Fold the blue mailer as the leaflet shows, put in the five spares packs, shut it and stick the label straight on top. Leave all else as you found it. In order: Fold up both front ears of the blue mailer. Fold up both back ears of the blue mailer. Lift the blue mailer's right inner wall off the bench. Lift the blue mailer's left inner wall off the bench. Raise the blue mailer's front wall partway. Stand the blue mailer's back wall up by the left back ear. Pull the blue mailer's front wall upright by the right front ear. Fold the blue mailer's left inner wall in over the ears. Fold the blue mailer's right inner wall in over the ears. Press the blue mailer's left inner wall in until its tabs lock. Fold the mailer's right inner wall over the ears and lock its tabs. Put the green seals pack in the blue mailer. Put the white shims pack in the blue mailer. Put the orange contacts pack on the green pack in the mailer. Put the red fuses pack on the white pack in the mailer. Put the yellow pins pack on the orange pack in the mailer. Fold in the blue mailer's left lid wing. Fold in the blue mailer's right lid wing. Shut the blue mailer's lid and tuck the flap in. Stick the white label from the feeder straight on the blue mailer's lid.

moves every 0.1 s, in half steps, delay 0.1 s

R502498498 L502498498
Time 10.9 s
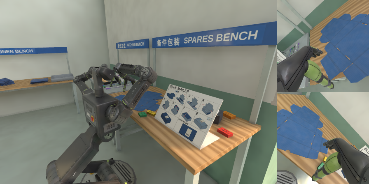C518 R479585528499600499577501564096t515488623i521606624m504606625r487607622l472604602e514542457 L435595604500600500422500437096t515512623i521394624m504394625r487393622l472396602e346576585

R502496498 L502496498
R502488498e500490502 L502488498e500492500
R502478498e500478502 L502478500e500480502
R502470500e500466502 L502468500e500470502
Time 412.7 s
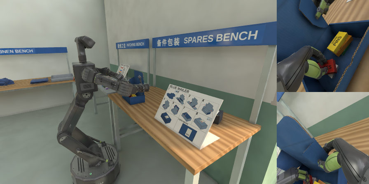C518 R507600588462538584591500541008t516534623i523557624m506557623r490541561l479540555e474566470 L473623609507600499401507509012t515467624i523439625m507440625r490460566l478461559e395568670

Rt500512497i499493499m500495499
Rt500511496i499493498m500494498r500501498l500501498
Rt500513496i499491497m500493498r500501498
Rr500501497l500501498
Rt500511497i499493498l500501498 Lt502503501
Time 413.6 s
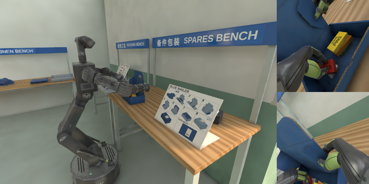C518 R507601588462538584591500541004t516535623i523554625m506555624r490543556l478542551e474567469 L473623609507600499401507509012t515467624i523439625m507440625r490460566l478461559e395568670

R508498473t500496500i500504500m500504500
R511498469t500495500i500508500m500508500r500500502l500500502
R511498465t499495500i500509500m500509500r500498504l501499504
R514496457t499495500i500508500m500507501r500500504
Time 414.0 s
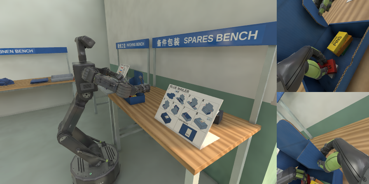C518 R509601582462538584591500541017t516529624i523561625m506561624r490542559l478541553e471569465 L473623609507600499401507509012t515467624i523439625m507440625r490460566l478461559e395568670

R516494451t499497500i500504500m500503501r500498506l500500503
R514494451t500501501i500500501m500500501l500500502
R512494459 Lt502504502
R509496471l500500501
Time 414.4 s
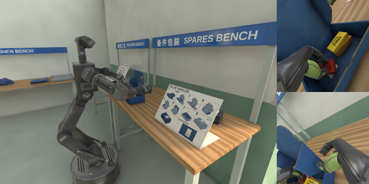C518 R512600572462538584591500541024t515527624i523566625m506566625r490540565l478540557e466570459 L473623609507600499401507509012t515467624i523439625m507440625r490460566l478461559e395568670

Rr500500501l500500501
hold
hold
hold
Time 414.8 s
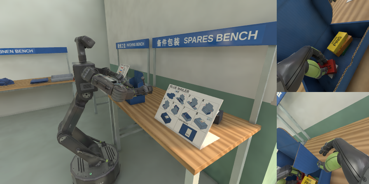C518 R513600569462538584591500541022t515528625i523565626m506566625r490540566l478540558e465571458 L473623609507600499401507509012t515467625i524439625m507440625r490460566l478461559e395568670

R515500465t500495500i500506500m500505500l501499501 L484484499500500500500t503504501
R530500436500498498500t500483500i500517500m500517500 L474446496
R525502448497488490500t500472500i500526500m500526500 L473412492t500501500e493458515
R509502483494476479500t500468499i500533499m500533500e513506517 L471408489500500498500t498498499e497450512
